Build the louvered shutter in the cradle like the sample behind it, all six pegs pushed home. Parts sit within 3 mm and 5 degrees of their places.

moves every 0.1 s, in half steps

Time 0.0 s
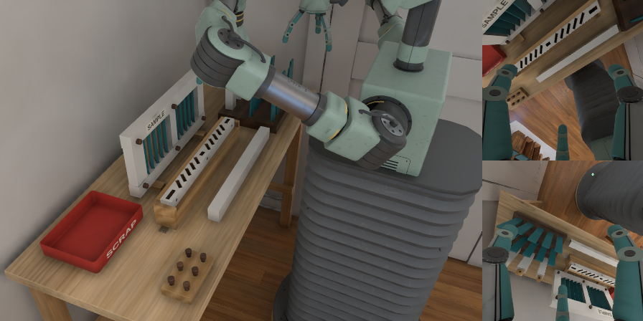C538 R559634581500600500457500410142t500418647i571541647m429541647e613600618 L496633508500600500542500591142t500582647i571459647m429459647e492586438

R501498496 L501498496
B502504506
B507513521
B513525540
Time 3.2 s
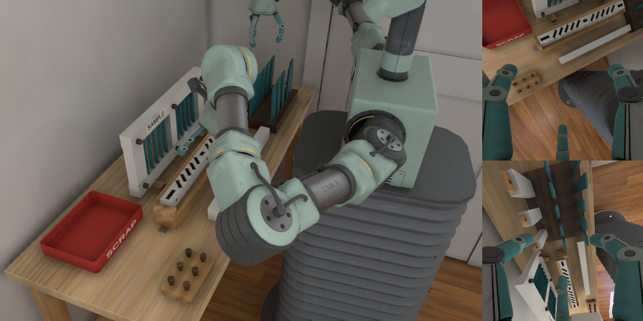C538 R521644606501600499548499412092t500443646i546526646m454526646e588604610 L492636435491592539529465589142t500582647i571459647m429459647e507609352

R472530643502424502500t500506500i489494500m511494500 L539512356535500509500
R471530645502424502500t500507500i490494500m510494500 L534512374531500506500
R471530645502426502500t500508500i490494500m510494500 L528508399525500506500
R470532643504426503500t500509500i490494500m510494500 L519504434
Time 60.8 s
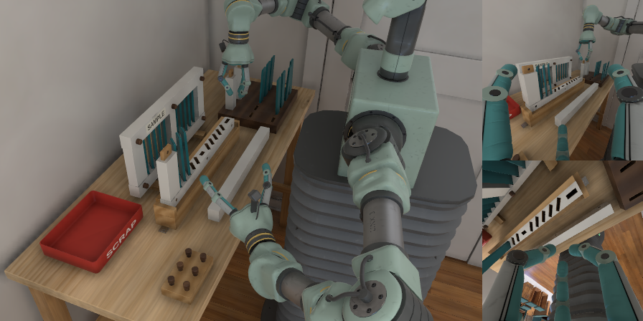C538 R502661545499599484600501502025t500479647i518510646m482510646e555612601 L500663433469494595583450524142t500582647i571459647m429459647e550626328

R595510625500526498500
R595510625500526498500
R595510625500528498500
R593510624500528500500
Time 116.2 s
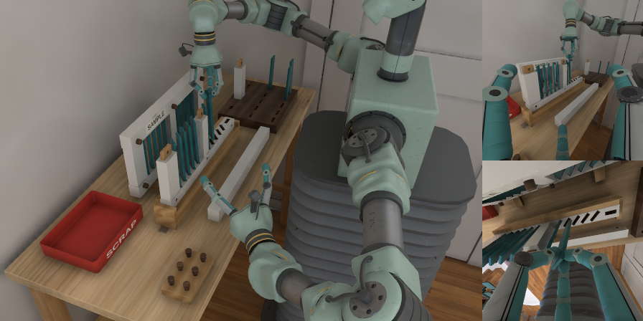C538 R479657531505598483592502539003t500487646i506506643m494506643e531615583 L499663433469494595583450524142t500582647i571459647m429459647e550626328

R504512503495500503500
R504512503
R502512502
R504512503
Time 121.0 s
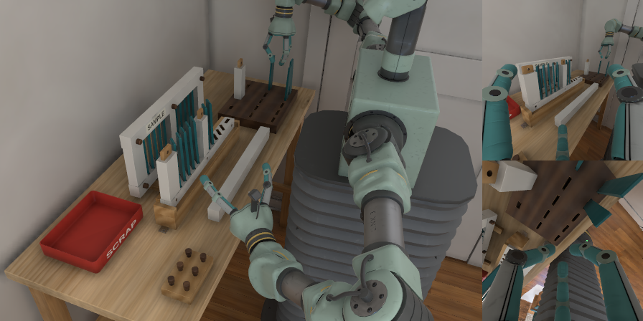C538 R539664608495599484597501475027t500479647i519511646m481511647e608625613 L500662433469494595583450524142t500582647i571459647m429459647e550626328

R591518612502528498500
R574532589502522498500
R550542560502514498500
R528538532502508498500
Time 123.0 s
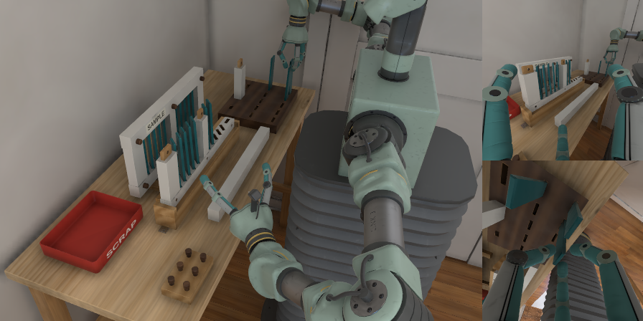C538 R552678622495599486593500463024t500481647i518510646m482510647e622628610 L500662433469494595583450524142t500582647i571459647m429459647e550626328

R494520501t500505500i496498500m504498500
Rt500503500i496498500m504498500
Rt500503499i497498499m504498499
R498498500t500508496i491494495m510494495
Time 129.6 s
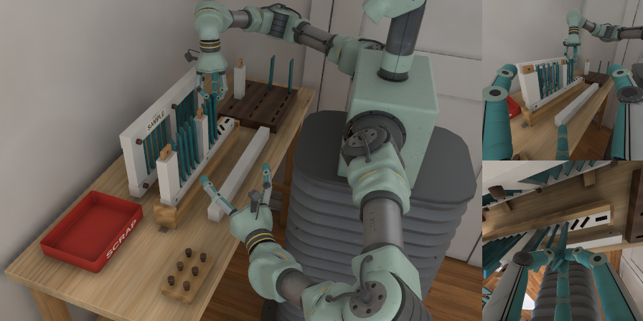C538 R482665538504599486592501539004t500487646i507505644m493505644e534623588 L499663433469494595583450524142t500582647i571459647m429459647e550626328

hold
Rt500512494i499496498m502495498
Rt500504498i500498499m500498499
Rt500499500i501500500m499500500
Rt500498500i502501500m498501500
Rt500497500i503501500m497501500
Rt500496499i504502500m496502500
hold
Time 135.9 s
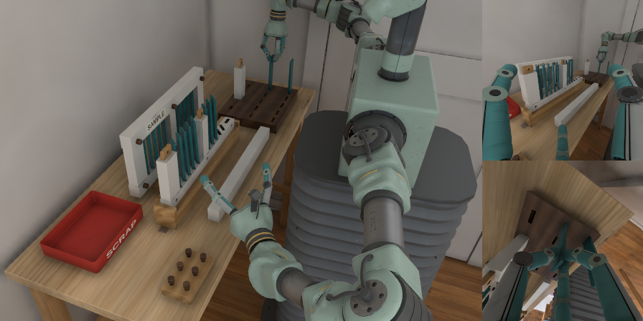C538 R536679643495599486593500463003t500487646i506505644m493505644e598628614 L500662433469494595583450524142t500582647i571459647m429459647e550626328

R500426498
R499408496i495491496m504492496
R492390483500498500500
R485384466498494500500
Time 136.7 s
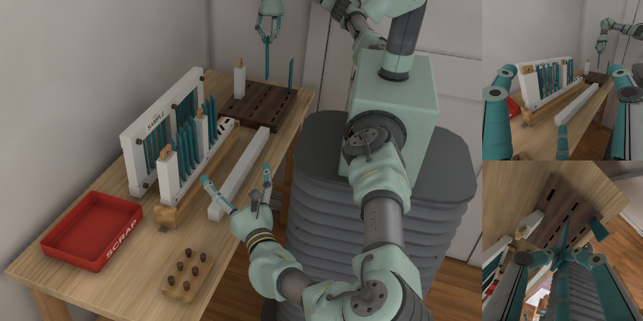C538 R528656629496599486597500474003t500487646i506505644m493505644e593620613 L500662433469494595583450524142t500582647i571459647m429459647e550626328

R433494363500470500500t500514493i497491496m503492497
R433498363500470500500
R433498361498468500500
R433498363498468500500t500514492i498490497m502492497
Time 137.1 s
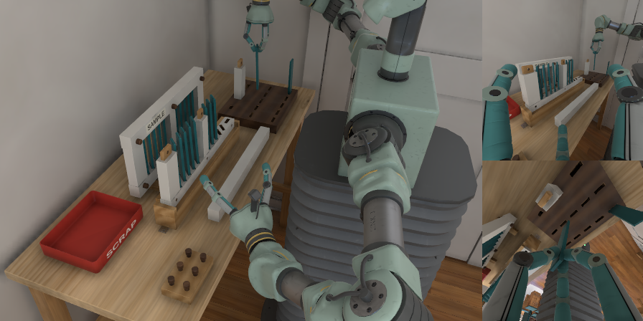C538 R518655609499599486599500490003t500487646i506505644m493505644e586620612 L500662433469494595583450524142t500582647i571459647m429459647e550626328

R433498363498468500500
R433498363498470500500
R433498363498470502500
R433498363500470502500
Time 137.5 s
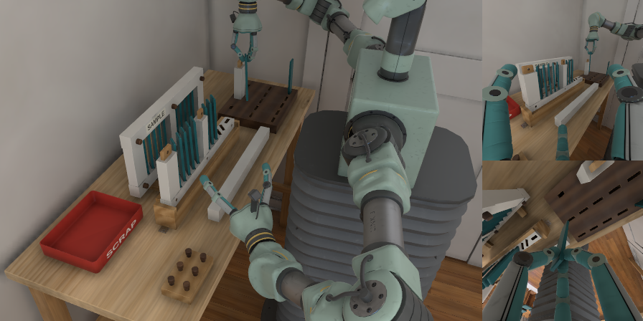C538 R508656588501599485600499506003t500487646i506505645m493505644e574620610 L499662433469494595583450524142t500582647i571459647m429459647e550626328

R433500363500470502500
R433498363500468500500
R433498363498468500500
R433498363498468500500
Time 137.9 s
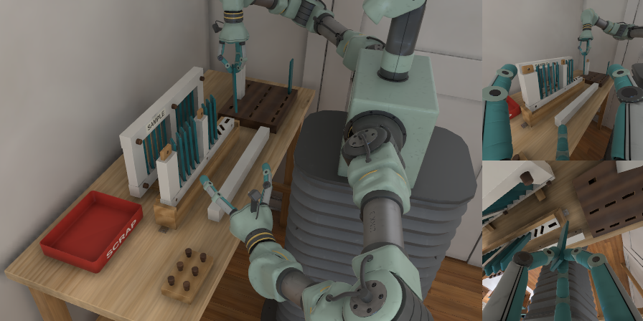C538 R497656568504599486598499522003t500487646i506505645m493505644e558620604 L499662433469494595583450524142t500582647i571459647m429459647e550626328

R432500365498470502500
R434500369500470502500
R443502387500474502500
R458504411500480500500
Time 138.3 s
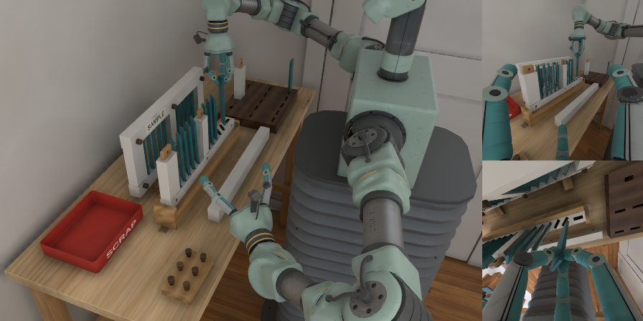C538 R487656549506599486593500536003t500487646i506505645m493505644e542619594 L499663433469494595583450524142t500582647i571459647m429459647e550626328

R474504444
Rt500515491i499491496m501492497
hold
hold
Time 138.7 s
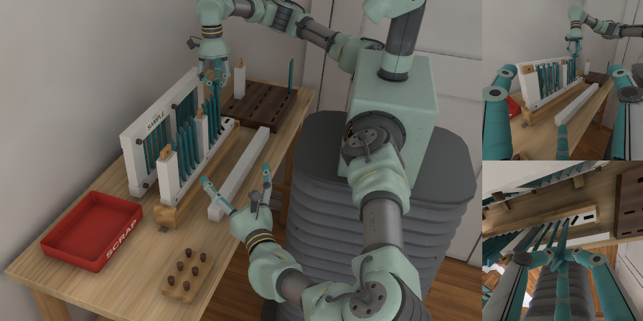C538 R485657544507599487592499539003t500487646i506505644m493505644e537619590 L499663433469494595583450524142t500582647i571459647m429459647e550626328

hold
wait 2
R504502503498498502500
R505508505
R505512505495498503500
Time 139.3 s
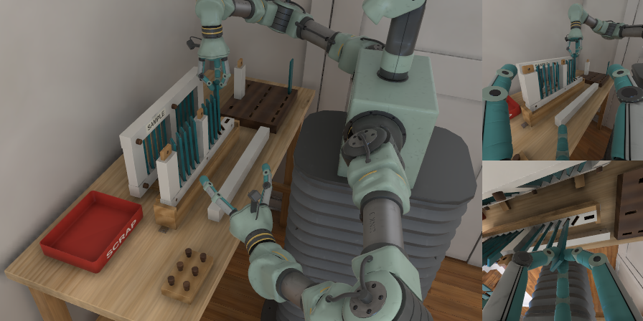C538 R485657544506599486592500540003t500487646i506505644m493505644e537619590 L499663433469494595583450524142t500582647i571459647m429459647e550626328

R505514505
R503514505
R504514503e496522499
R504512503e498516500
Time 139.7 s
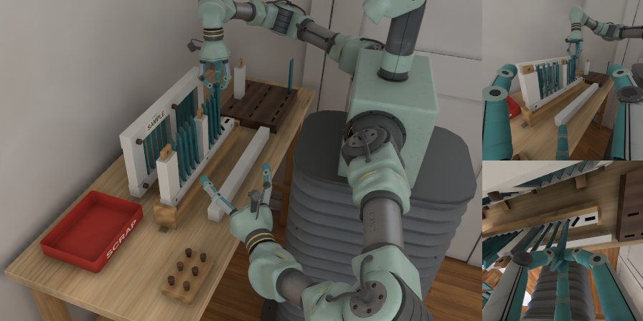C538 R485660544505599484592502540003t500487646i506505644m493505644e538622591 L499662433469494595583450524142t500582647i571459647m429459647e550626328

R504514501e494518497
R504514501
R504514501
R502514502
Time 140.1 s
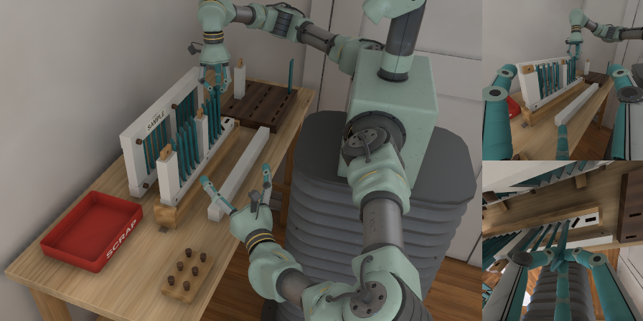C538 R485662544505599484592502540003t500487646i506505644m493505644e538624591 L499663433469494595583450524142t500582647i571459647m429459647e550626328

R502514502
R502514502
R504512501
R504508501
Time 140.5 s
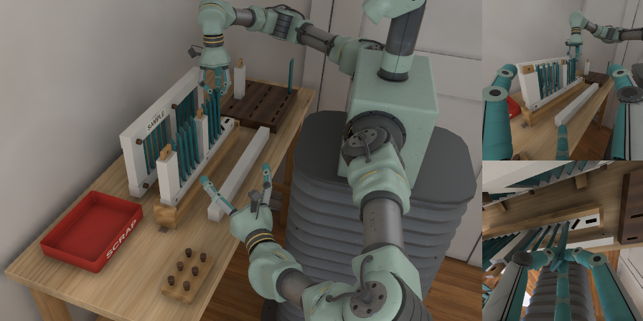C538 R485664544505599484592502540003t500487646i506505644m493505644e538626591 L499663433469494595583450524142t500582647i571459647m429459647e550626328

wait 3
Rt500511494i498495498m502495498
Rt500504498i500498499m500498499
Rt500499500i501500500m499500500
Rt500498500i502501500m498501500
Rt500497500i503501500m497501500
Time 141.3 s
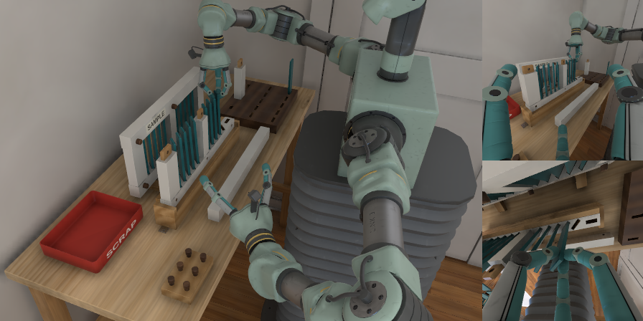C538 R485665544505599484592502540006t500485646i507506644m492506644e538626591 L499663433469494595583450524142t500582647i571459647m429459647e550626328

Rt500497499i504502500m496502500
hold
Rt500499500i505502501m496502501
Rt500499501i505502502m496502502
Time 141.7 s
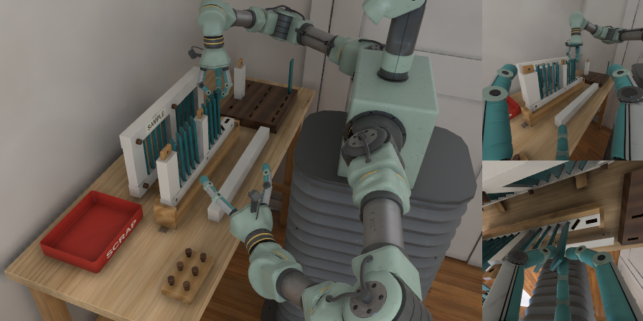C538 R485665544505599484592502540014t500482645i511508644m488508644e538626591 L499663433469494595583450524142t500582647i571459647m429459647e550626328

Rt500499501i505502502m496502502
Rt500499501m496502502
R502492500t500499500i503501501
R500482500t500499500
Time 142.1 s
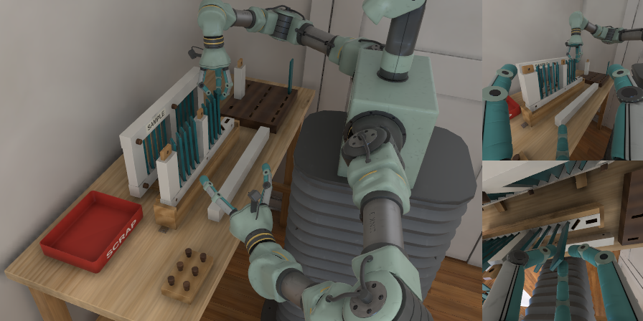C538 R485665544505599484592502540022t500481646i516510646m484510646e538626591 L499663433469494595583450524142t500582647i571459647m429459647e550626328

R502458502
R507442509500502500500
R529446536500508500500
R555466568500518500500m499500500
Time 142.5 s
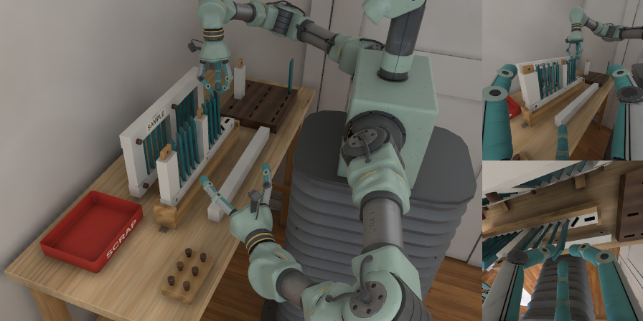C538 R485659545505599484592502540023t500480646i517510646m483510646e539622591 L499663433469494595583450524142t500582647i571459647m429459647e550626328

R579488598500524500500
R593502614500528500500
R598508621500530498500
R598510621500530498500t500499500
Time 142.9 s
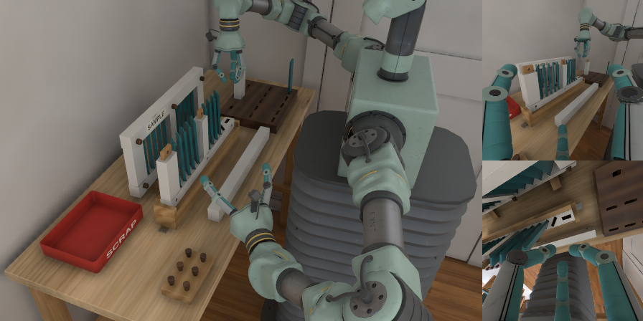C538 R497658561503599484596502527024t500480646i517510646m483510647e554622602 L500662433469494595583450524142t500582647i571459647m429459647e550626328

R596510619500530498500
R596510619500530498500
R596510619502530498500
R598510619502530498500i501501500m499500500
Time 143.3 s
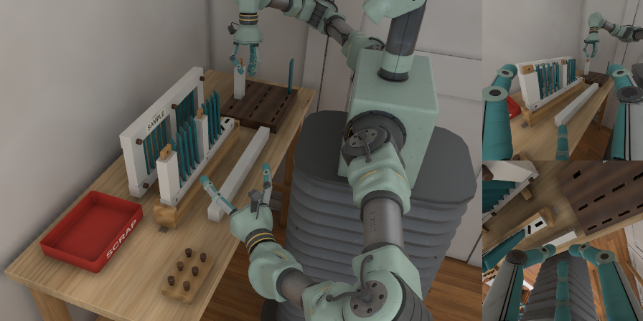C538 R511660578501599484599501512024t500479646i517510646m482510647e574624610 L500662433469494595583450524142t500582647i571459647m429459647e550626328

R598510619502530500500
R598510619500530500500
R596510619500530500500
R596510621500530498500t500499500i501500500m500501500
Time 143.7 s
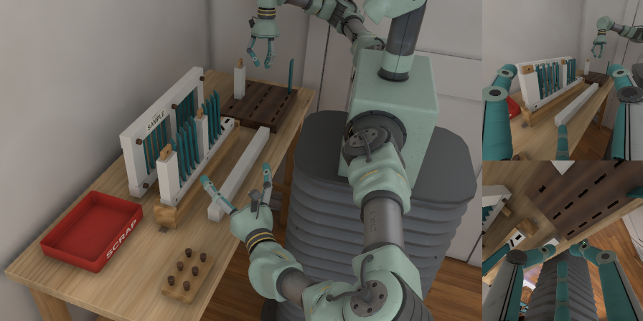C538 R523661594499599484600501498026t500479646i518511646m482510647e593625613 L500662433469494595583450524142t500582647i571459647m429459647e550626328

R596510619502530498500
R596510619502530498500
R596510619502530498500
R596510619502530500500m499500500
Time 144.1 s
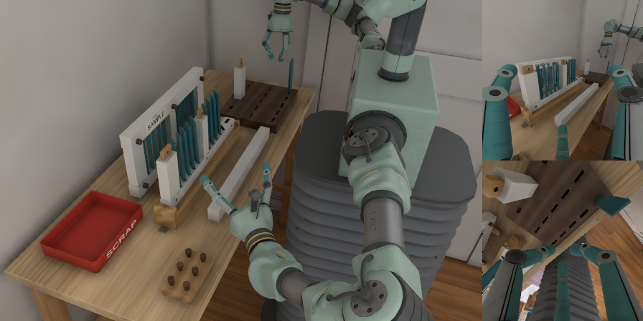C538 R539663614497599485598500481027t500478646i519511647m482511647e607626613 L500662433469494595583450524142t500582647i571459647m429459647e550626328

R597512617502528500500
R593518610502528500500
R573530587500522498500
R550542560500516498500
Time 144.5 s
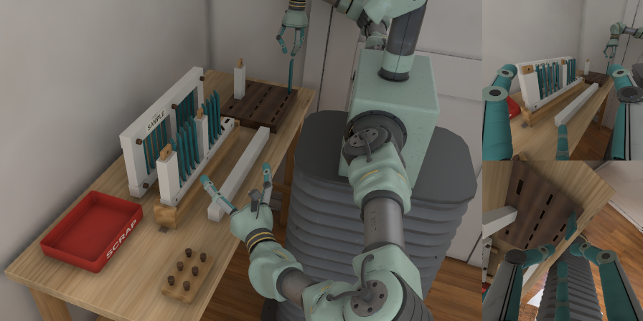C538 R551665630494599485595501468027t500478646i519511647m481511647e617627611 L500662433469494595583450524142t500582647i571459647m429459647e550626328

R528536530
hold
R506508503
hold
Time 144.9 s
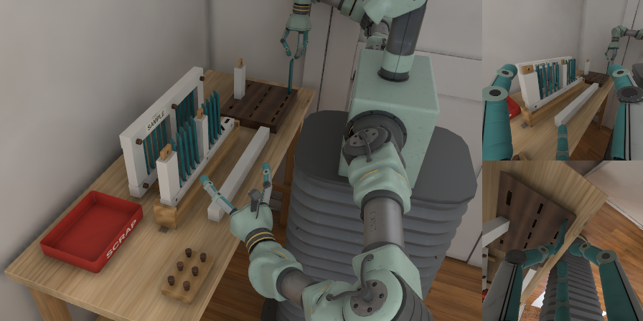C538 R556671636495599486593500463027t500478646i519511647m481511647e619627611 L500662433469494595583450524142t500582647i571459647m429459647e550626328

hold
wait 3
R501496496
hold
hold
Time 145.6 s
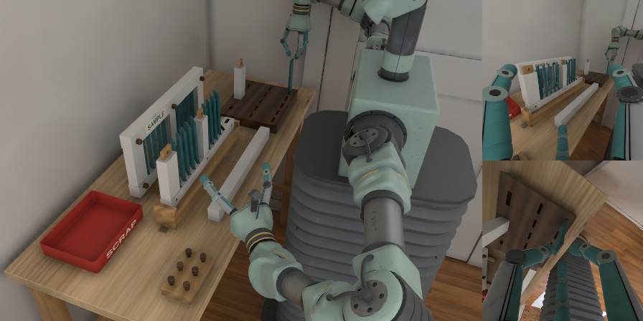C538 R556671635495599486593500463027t500478646i519511647m481511647e619627611 L500662433469494595583450524142t500582647i571459647m429459647e550626328

R501496496
hold
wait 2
R500520498
R498542500t500504500i496498500m504498500
